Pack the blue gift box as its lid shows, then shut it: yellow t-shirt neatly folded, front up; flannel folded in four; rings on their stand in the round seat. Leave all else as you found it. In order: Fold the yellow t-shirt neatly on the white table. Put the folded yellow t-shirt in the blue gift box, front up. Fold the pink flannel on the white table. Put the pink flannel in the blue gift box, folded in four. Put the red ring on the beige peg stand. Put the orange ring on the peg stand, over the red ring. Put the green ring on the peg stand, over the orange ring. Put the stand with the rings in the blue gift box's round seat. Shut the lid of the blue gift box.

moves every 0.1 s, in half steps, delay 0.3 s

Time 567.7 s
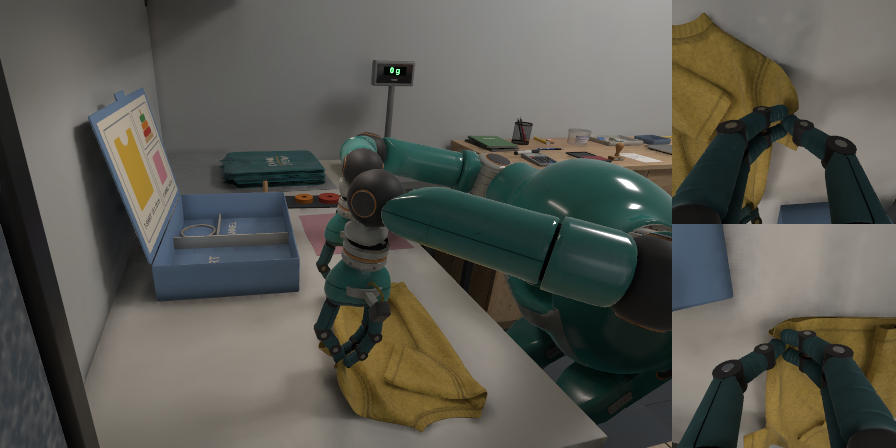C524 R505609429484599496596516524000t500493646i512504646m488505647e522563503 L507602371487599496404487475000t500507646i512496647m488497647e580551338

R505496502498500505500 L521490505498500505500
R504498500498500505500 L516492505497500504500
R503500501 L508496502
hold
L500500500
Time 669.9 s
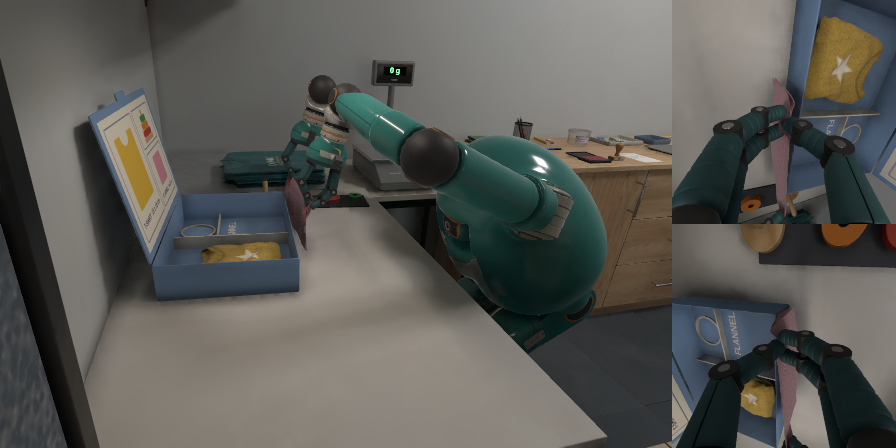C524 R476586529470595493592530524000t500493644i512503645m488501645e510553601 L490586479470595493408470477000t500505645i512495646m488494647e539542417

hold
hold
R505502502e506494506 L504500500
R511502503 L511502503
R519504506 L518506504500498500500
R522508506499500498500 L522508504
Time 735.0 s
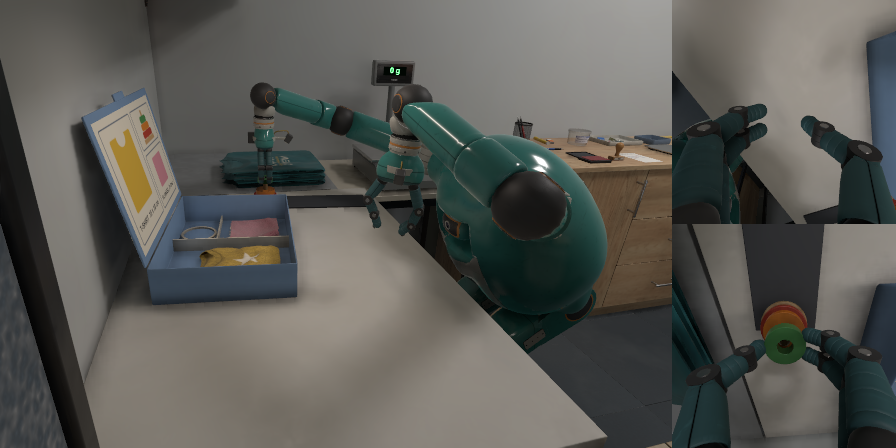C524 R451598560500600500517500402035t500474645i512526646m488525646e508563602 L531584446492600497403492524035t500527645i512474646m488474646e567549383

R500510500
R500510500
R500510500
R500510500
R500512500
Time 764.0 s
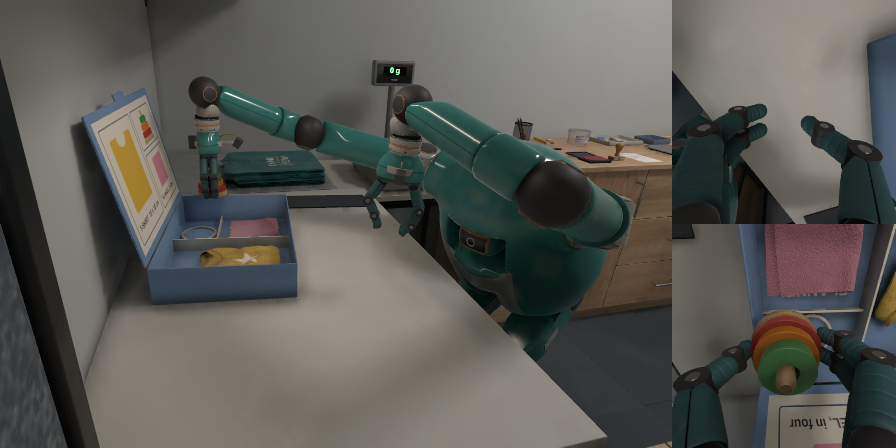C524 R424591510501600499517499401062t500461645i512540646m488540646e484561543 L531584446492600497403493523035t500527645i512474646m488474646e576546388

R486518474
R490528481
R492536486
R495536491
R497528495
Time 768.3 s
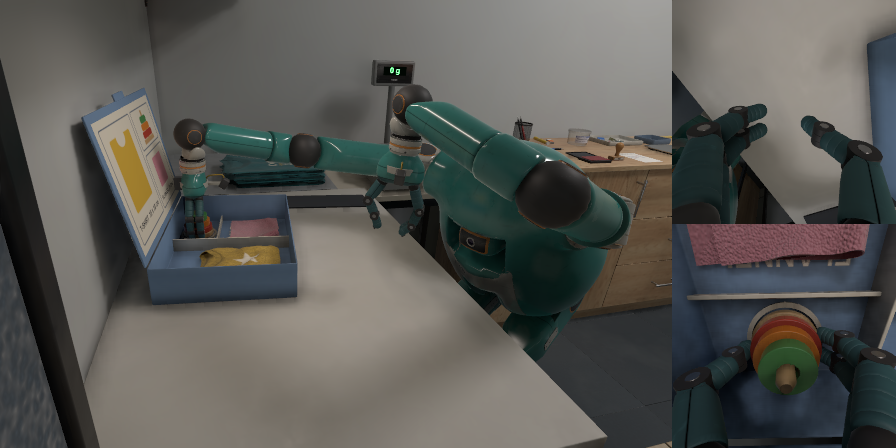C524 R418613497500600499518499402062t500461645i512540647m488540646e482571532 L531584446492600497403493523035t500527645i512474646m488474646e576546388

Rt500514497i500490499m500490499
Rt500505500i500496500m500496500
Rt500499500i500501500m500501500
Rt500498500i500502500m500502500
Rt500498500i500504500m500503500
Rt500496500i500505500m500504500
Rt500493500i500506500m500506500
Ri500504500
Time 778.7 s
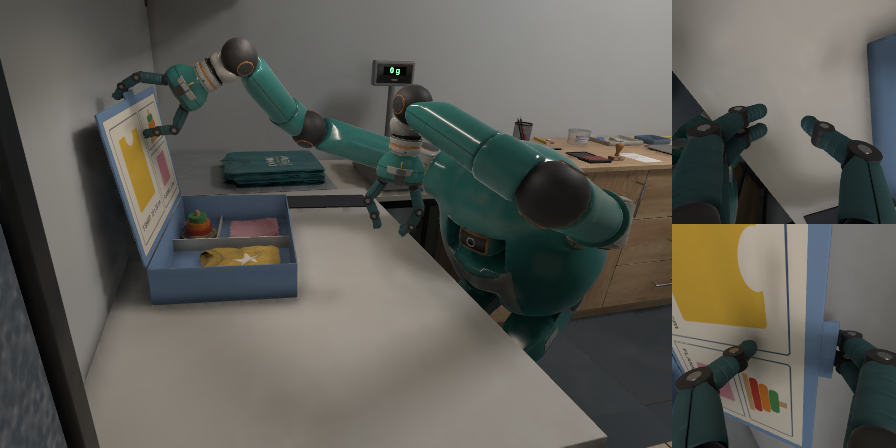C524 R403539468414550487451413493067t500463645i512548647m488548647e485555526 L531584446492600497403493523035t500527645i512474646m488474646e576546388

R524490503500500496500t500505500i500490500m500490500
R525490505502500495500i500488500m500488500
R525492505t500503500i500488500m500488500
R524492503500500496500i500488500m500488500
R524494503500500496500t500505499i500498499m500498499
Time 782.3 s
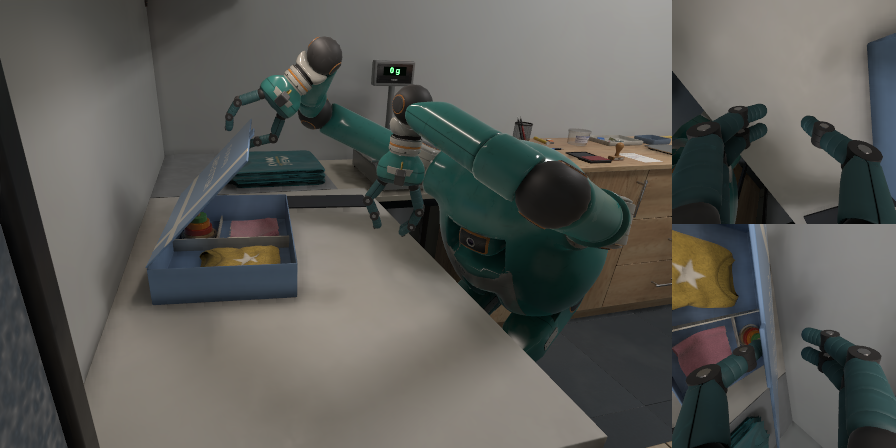C524 R453549476428568490433427489037t500472646i512526647m488526647e489546547 L531584446492600497403493523035t500527645i512474646m488474646e576546387

R528534505
R525534505500500496500t500501499
R525534505500500496500
R525536505502500495500
R522536504502500495500
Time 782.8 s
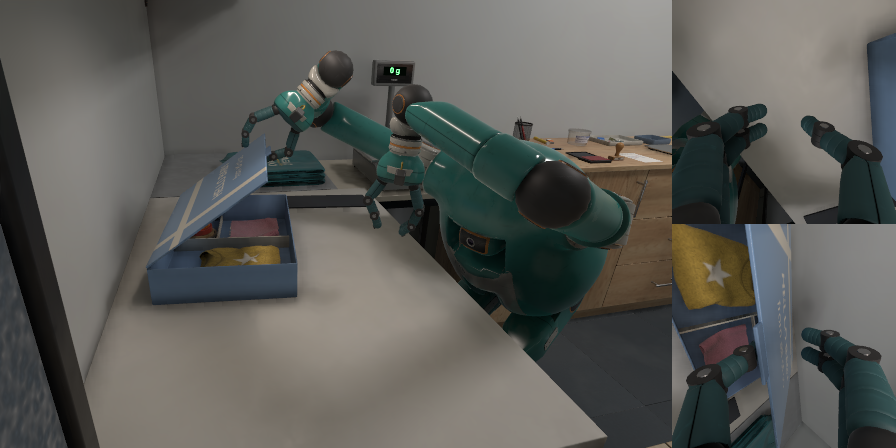C524 R460557477430571490430429489037t500473646i512526647m488526647e489546549 L531584446492600497403493523035t500527645i512474646m488474646e576546387

R520538503502500495500
R520538503500500496500
R520538503500500496500
R518540504502500495500
R516542505502500495500e501504511
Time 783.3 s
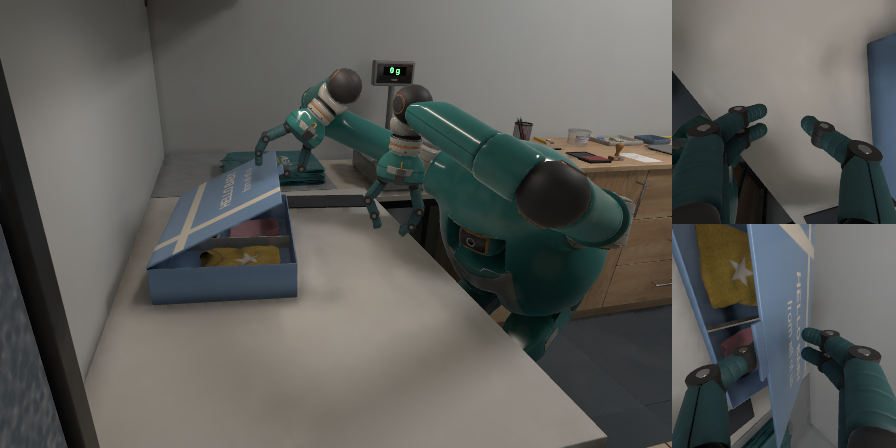C524 R467568478433574490427433489036t500473645i512526647m488526647e488550552 L531584446492600497403493523035t500527645i512474646m488474646e576546388

R515542503500500496500t500500501
R514538501500500496500
R510534501
R507526501501500497500
R505520502501500497500
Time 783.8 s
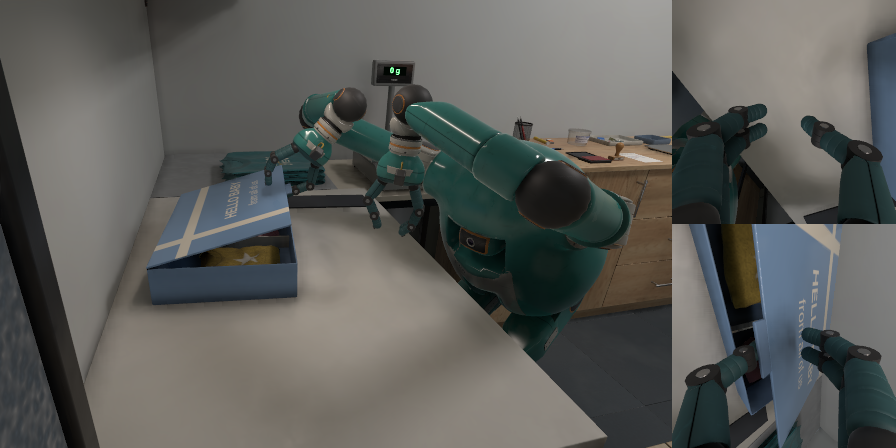C524 R472578479436576490425435489036t500473645i512526647m488526647e488551554 L531584446492600497403493523035t500527645i512474646m488474646e576546388

hold
hold
R500500500
hold
Rt500501499
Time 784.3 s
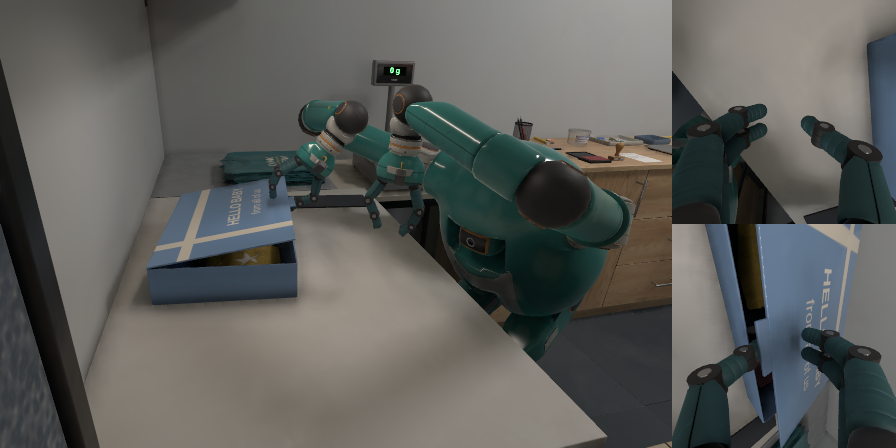C524 R473584479438578491423437488037t500472646i512526647m488526647e488553554 L531584446492600497403493523035t500527645i512474646m488474646e576546388

R502502499
R503506501501500497500
R504510500
R505512502
R505514502499500498500
R503514501
R503514501501500497500
R503514501
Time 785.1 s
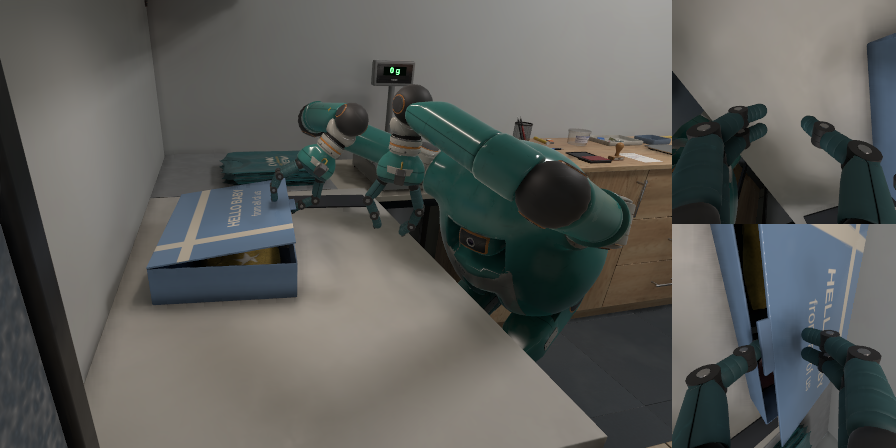C524 R474586479438578491423438488036t500473645i512526647m488526647e488554554 L531584446492600497403493523035t500527645i512474646m488474646e576546388

R502514499501500497500
R502516499
R500516500
R500514500499500498500
R501514502
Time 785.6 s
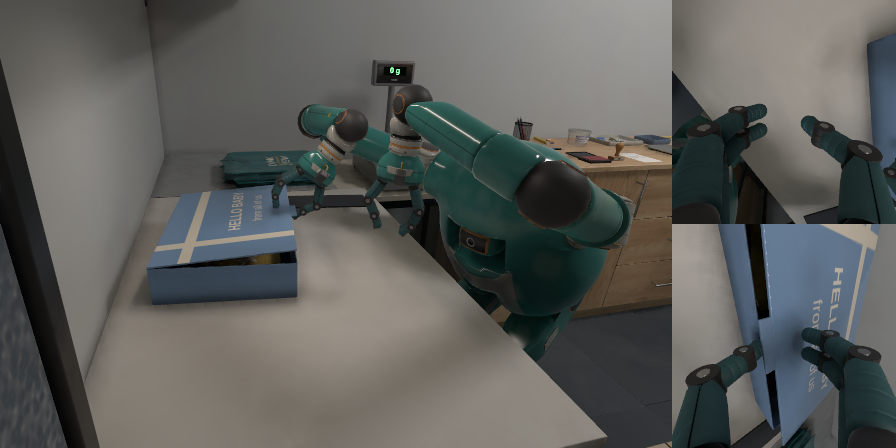C524 R475590479440580491421439488036t500473645i512526647m488526647e487555554 L531584446492600497403493523035t500527645i512474646m488474646e576546388

R501514502
R500512500t500500501
R500508500
hold
R500502500t500501500
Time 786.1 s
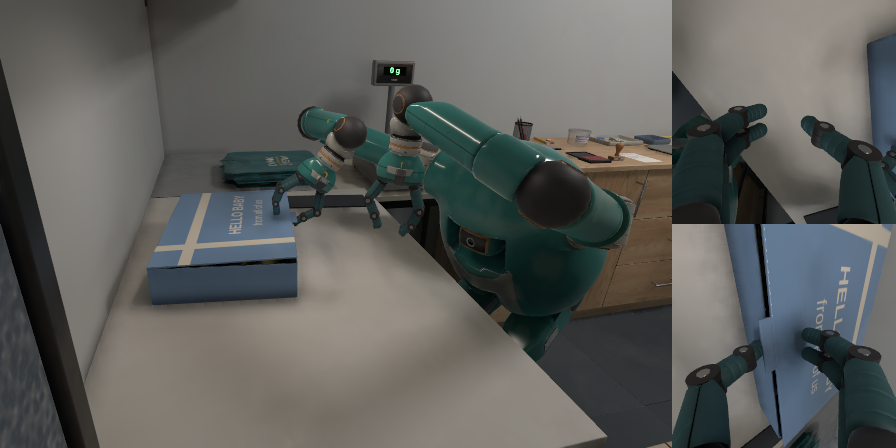C524 R475594480441580491421440488036t500473645i512526647m488526647e487557555 L531584446492600497403493523035t500527645i512474646m488474646e576546388

hold
Rt500502499
hold
R500502500
R500504500
R500506500
R500508500
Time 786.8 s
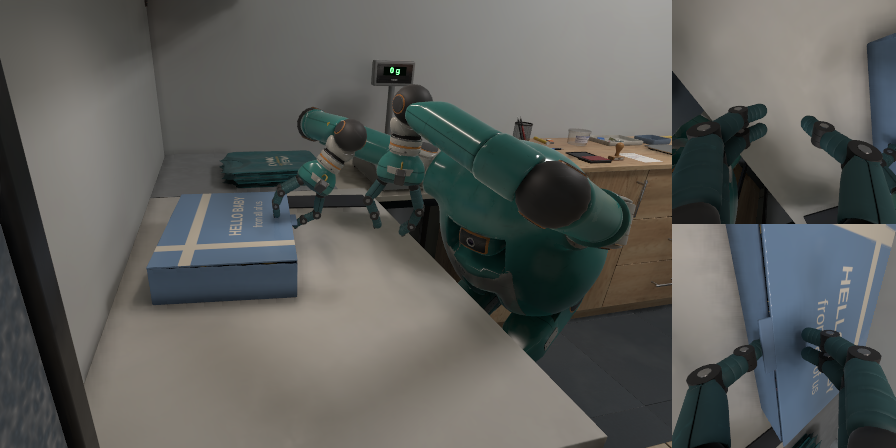C524 R475596480441580491421440488036t500473646i512526647m488526647e487557555 L531584446492600497403493523035t500527645i512474646m488474646e576546388

R500508500
R500506500
R500506500t500499500
R500506500
R500506500
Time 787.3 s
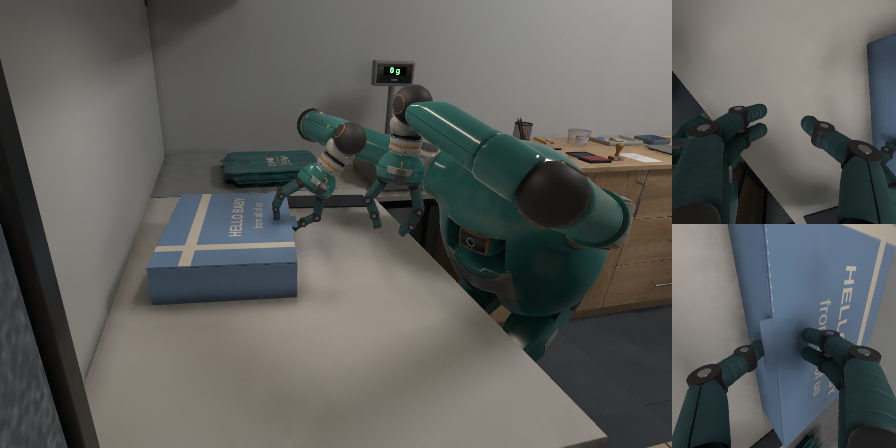C524 R475597480441580491421440488036t500474645i512526647m488526647e487558555 L531584446492600497403493523035t500527645i512474646m488474646e576546388

R500506500
R500506500
R500508500
R500510500
R500500500500500500500
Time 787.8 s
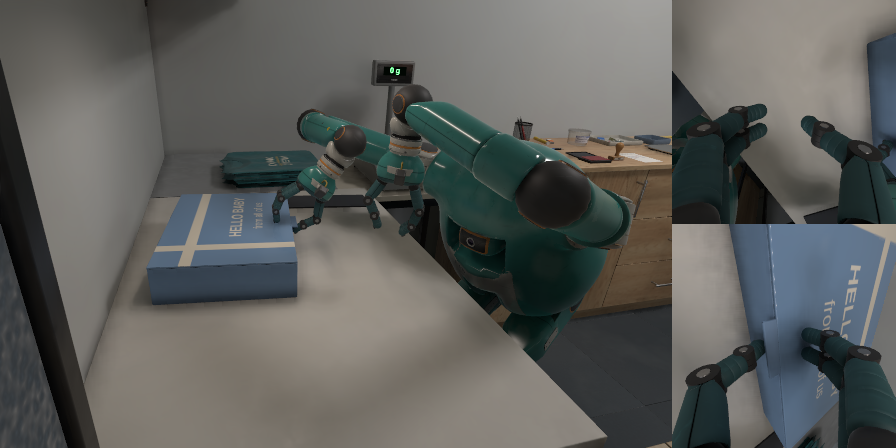C524 R475599480441580491421440488037t500473645i512526647m488526647e487558555 L531584446492600497403493523035t500527645i512474646m488474646e576546388

Ri500498499
Rm500498499
Ri500499500
hold
hold
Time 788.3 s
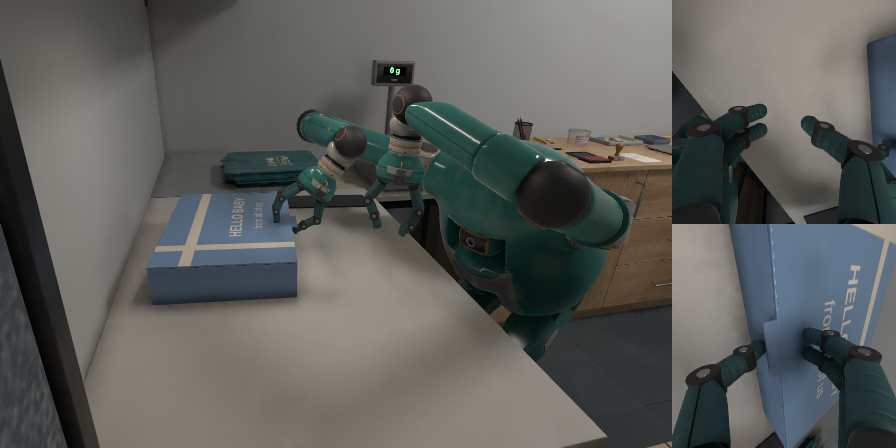C524 R475599480440580491421439489036t500473645i512526646m488526647e487559555 L531584446492600497403493523035t500527645i512474646m488474646e576546388

R500498500503498496500t500498500i500502500m500502500 Lt500502500i500498500m500498500
R503496501503498494500t500490500i500512500m500511500 Lt500511500i500489500m500489500
R508494502501498493500t500482500i500520499m500519500 Lt500519500i500481500m500481500
R516492505501500493500t500476500i500525500m500525500 Lt500524500i500476500m500476500
R522494506502500492500t500478500i500521500m500522500 Lt500522500i500478500m500478500
R523494508502500492500
R519486510501500490500
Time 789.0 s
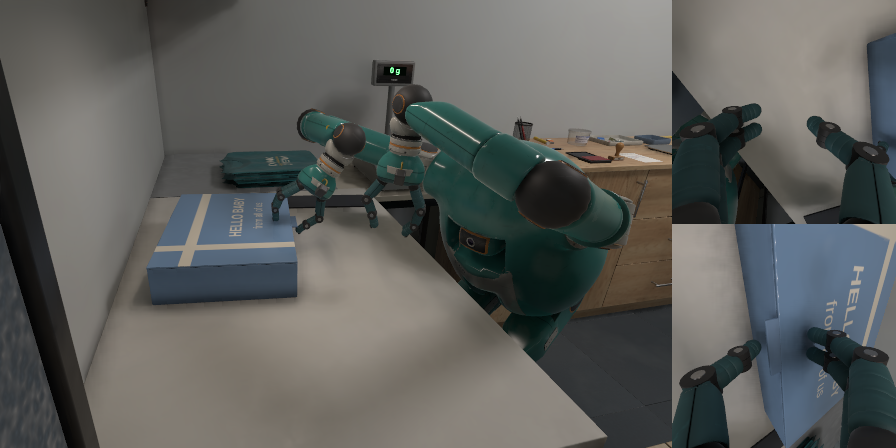C524 R476598480443582491419443487055t500463646i512536647m488535646e487558555 L531584446492600497403493523055t500537645i512465647m488465647e576546388

R515476515501500490500
R516466521501500490500
R517458527502500487500 Li500499500m500499500
R518458533503502489500
R516462537502506492500
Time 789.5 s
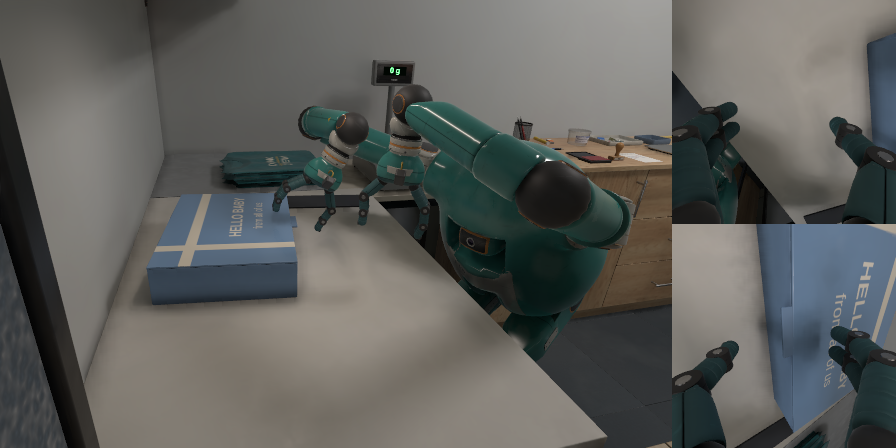C524 R482595483450586492415450486098t500442646i512557647m488557646e488556557 L531584446492600497403493523098t500558645i512443647m488443647e576546388

R515464540501508493500
R513466541501508493500
R511470546502510495500
R509472550501510497500
R509474554501510497500
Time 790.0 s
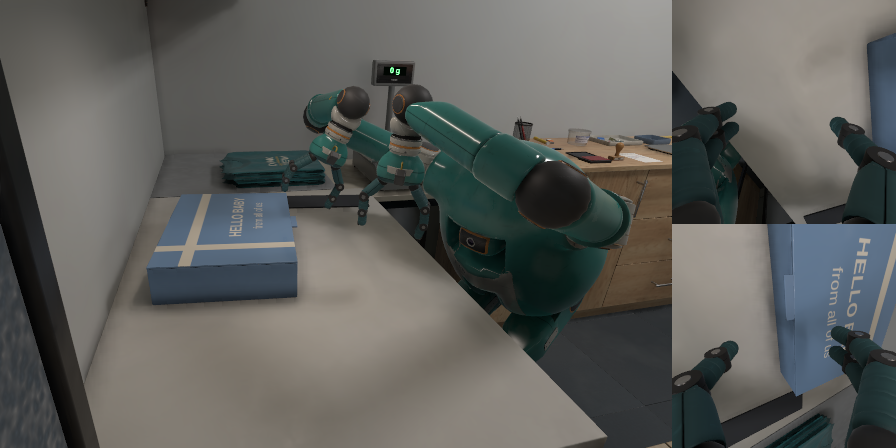C524 R487584492458591495410458488098t500442646i512557647m488557646e491553563 L531584446492600497403493523099t500559645i512443647m488443647e576546387

R507476555502508495500
R505484547502508495500
R503490535
R501496518
hold
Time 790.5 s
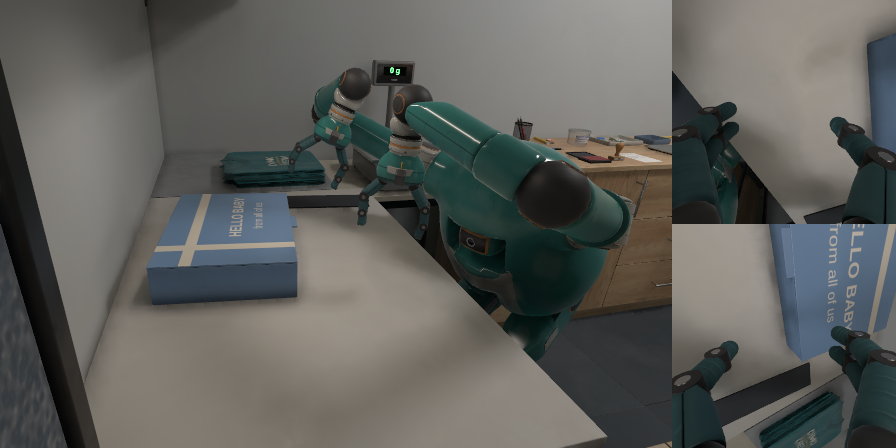C524 R490577506462592499408462496098t500442646i512557647m488557646e497551573 L531584446492600497403493523099t500559645i512443647m488443647e576546387

hold
hold
hold
hold
hold
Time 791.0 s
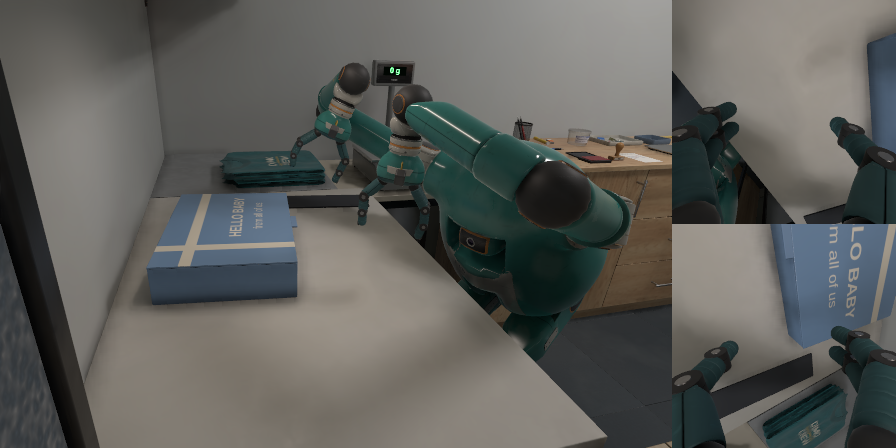C524 R490575510463593500407463497098t500442646i512557647m488557646e499552577 L531584446492600497403493523099t500559645i512443647m488443647e576546387

hold
hold
hold
hold
hold
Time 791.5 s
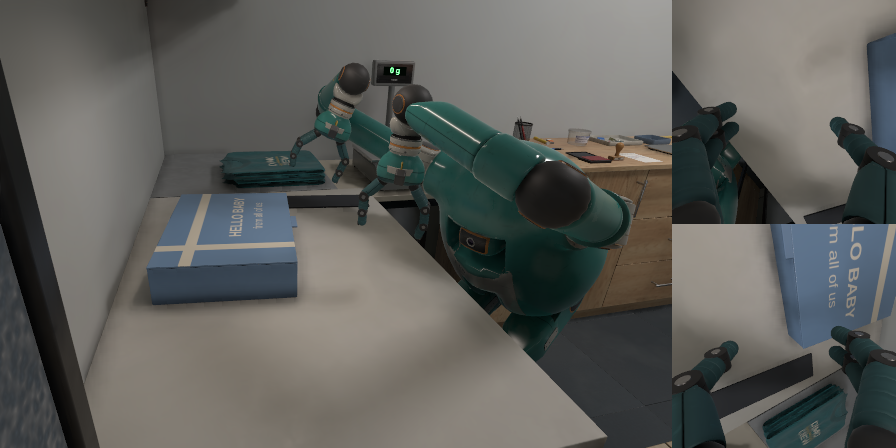C524 R490575510463593500407463498098t500442646i512557647m488557646e499552577 L531584446492600497403493523099t500559645i512443647m488443647e576546388

done
